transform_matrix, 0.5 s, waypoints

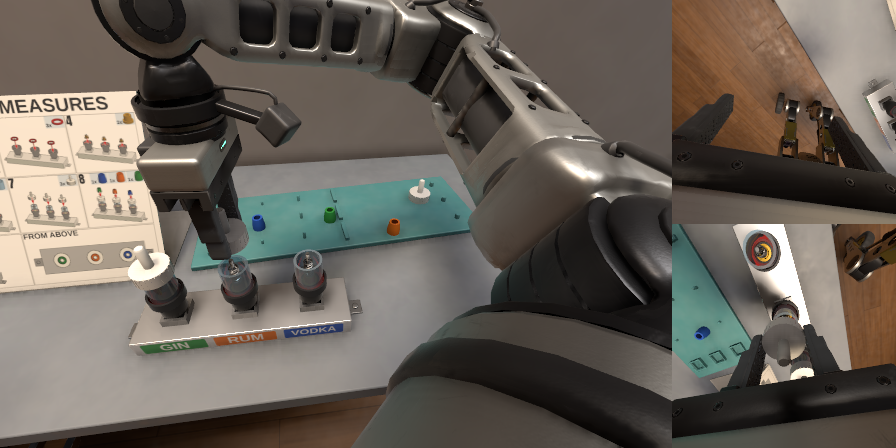R 359 -160 1058, 0 -1 -100, -70 72 0, 44. L 452 251 1178, 0 0 -100, 0 -100 0, 110. Base. Head -47 41. Camera 97 -62 1284, 51 -56 -65, -74 -68 0
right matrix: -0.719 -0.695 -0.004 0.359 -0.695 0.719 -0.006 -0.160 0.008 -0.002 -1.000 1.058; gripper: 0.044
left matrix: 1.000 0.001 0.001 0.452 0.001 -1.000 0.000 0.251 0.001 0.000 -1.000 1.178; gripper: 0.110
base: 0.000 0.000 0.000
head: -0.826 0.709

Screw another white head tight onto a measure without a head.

right matrix: -0.625 -0.781 0.002 0.360 -0.781 0.625 -0.001 -0.155 -0.001 -0.003 -1.000 1.038; gripper: 0.039
left matrix: 1.000 0.001 0.000 0.452 0.001 -1.000 -0.001 0.251 0.000 0.001 -1.000 1.178
